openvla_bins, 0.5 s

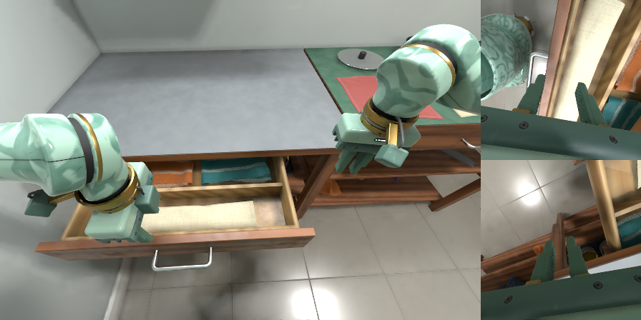R 227 15 401, 0 62 79, -99 -10 8, 18. L -175 120 360, -1 61 79, -5 -79 61, 45. Base. Head -3 52. Camera 1157, 0 -61 -79

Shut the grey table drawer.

128 128 128 128 128 128 43 147 146 119 114 129 127 0 128 128 128 128 128
